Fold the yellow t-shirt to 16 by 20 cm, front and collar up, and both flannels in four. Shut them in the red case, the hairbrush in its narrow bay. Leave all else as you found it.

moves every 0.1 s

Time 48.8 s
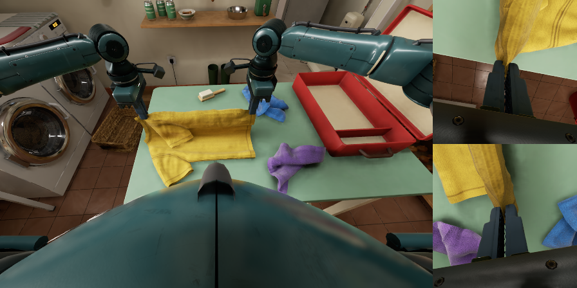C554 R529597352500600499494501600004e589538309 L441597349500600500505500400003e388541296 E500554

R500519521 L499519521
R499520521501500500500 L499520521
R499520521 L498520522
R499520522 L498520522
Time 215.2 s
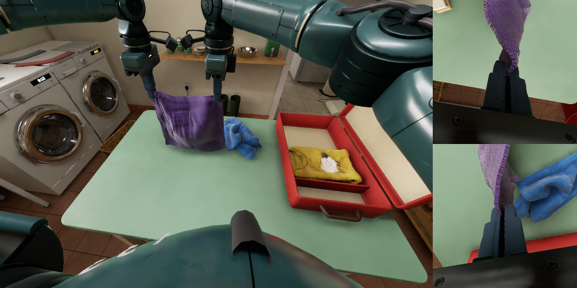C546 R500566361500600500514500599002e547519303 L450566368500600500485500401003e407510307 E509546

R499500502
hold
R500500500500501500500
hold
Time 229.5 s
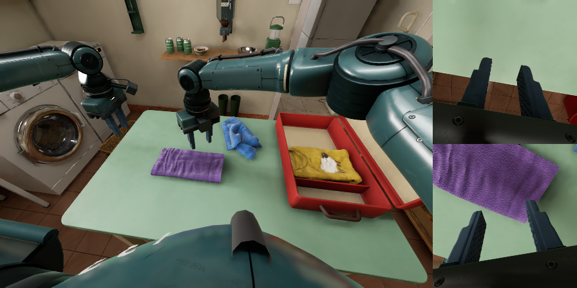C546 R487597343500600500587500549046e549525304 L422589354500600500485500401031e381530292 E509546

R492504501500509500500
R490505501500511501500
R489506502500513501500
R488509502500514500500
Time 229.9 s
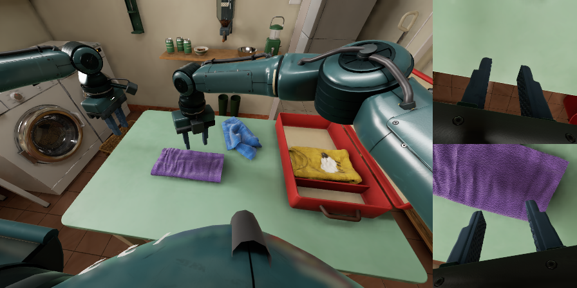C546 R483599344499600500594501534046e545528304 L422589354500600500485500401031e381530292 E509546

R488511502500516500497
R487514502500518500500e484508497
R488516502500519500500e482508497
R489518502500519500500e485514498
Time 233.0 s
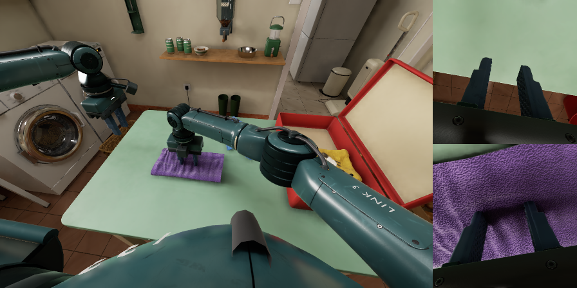C546 R473626346499600500599501486039e531560299 L422589354500600500485500401031e381530292 E509546

R500504499
R500503500
R500503500500500500496
hold
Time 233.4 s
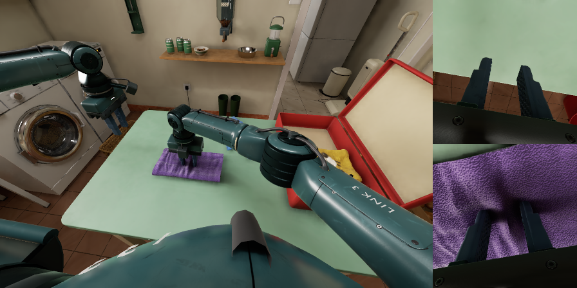C546 R473626346499600500599501486034e531560299 L422589354500600500485500401031e381530292 E509546

hold
hold
R500503500500500500495
hold
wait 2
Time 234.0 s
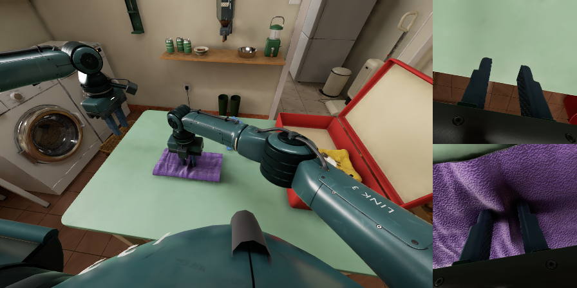C546 R473626347499600500599501486029e531560299 L422589354500600500485500401031e381530292 E509546

R500503500500500500495
hold
hold
hold
R500503500499500500496
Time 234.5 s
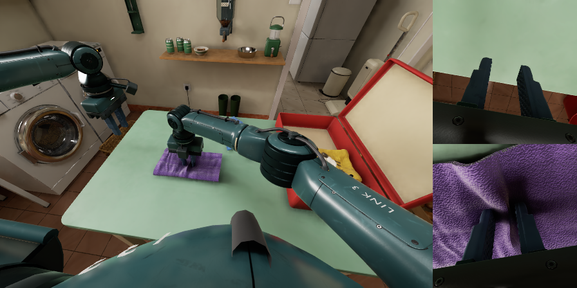C546 R473626347499600501599501486025e531560300 L422589354500600500485500401031e381530292 E509546

hold
hold
hold
R500503500500500500494
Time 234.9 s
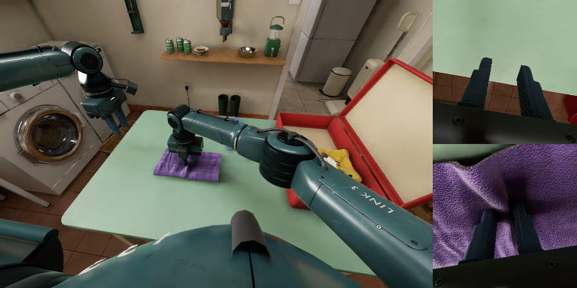C546 R473626347499600500599501486021e531560299 L422589354500600500485500401031e381530292 E509546

hold
hold
hold
R501503500500500500495
hold
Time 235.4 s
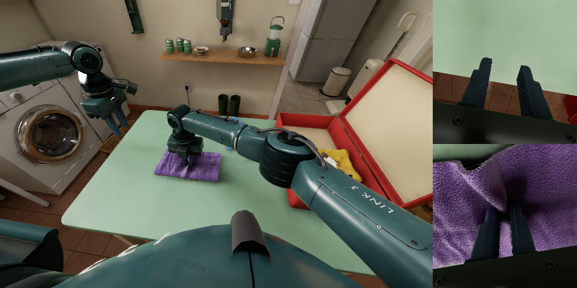C546 R473626347499600500599501486013e531560299 L422589354500600500485500401031e381530292 E509546

hold
hold
R500503500500500500495
hold
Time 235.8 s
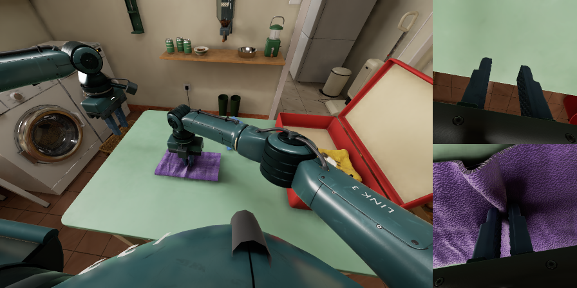C546 R473626347499600500599501486010e531560300 L422589354500600500485500401031e381530292 E509546

R501503500
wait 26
R501504500
hold
R501503500
hold
hold
hold
hold
hold
hold
hold
hold
hold
hold
hold
hold
hold
hold
hold
hold
hold
hold
hold
hold
hold
hold
R501504500500500499495
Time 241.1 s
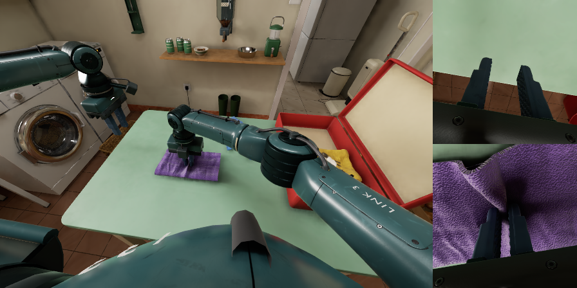C546 R473626346499600500599501486010e532560300 L422589354500600500485500401031e381530292 E509546

hold
R501503500499500499495
hold
R501503500500500500500
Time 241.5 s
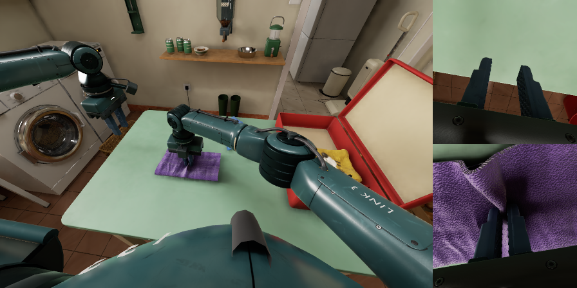C546 R473626347500600500599500486008e531560299 L422589354500600500485500401031e381530292 E509546

hold
hold
R500499500
R500497500
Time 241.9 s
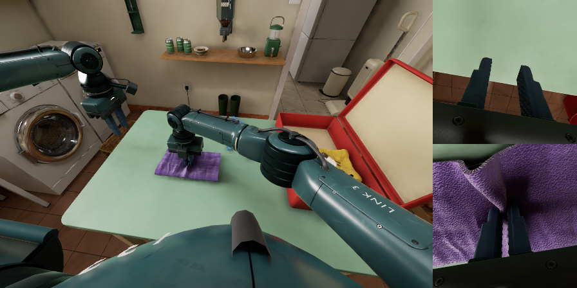C546 R473626346499600500599501486008e532560300 L422589354500600500485500401031e381530292 E509546

R501495500
R501492500
R501490500
R500488499
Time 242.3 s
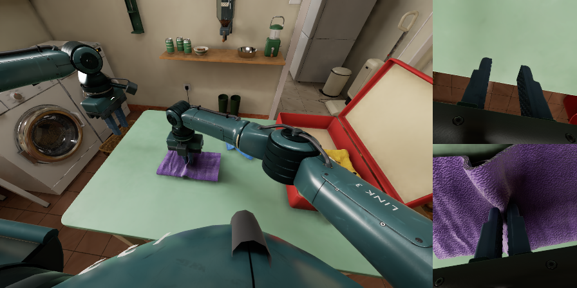C546 R474623346500600500599500486007e533559300 L422589354500600500485500401031e381530292 E509546

R501486499500501500500
R501485500
R501484500499500500500
R501482499
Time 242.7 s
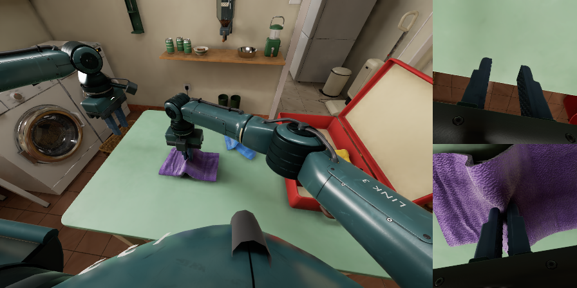C546 R474616346500600500599500485007e534556301 L422589354500600500485500401031e381530292 E509546

R502480499
R502480499
R502479499
R502478498
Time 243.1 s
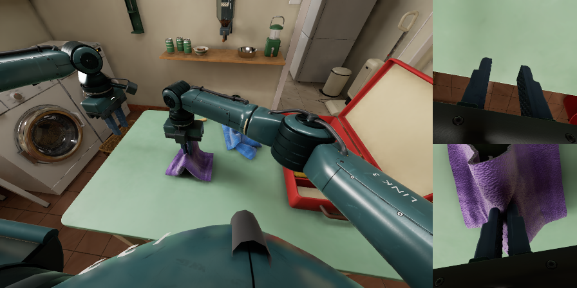C546 R475608346500600500599500485007e537552303 L422589354500600500485500401031e381530292 E509546

R503477498
R503477499e506486503
R503479499
R503479498
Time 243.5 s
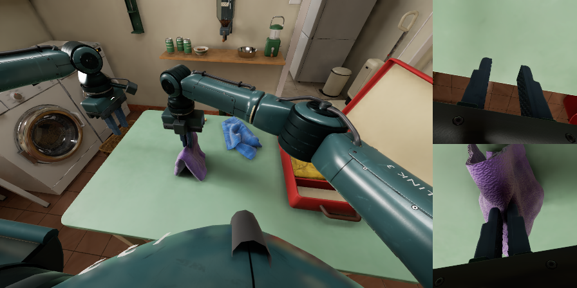C546 R476599345500600500599500485007e539547304 L422589354500600500485500401031e381530292 E509546

R503480498
R503482498
R503483499
R503485499
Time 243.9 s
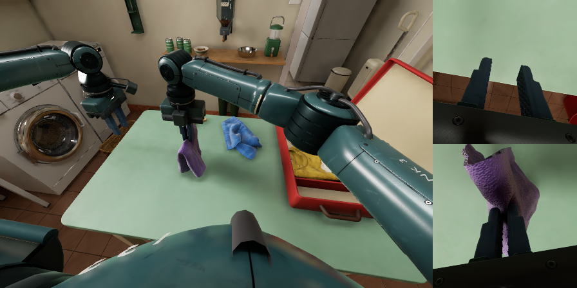C546 R478590344500600500599500485007e541543305 L422589354500600500485500401031e381530292 E509546

R502486499
R502487499
R502489499
R502491499
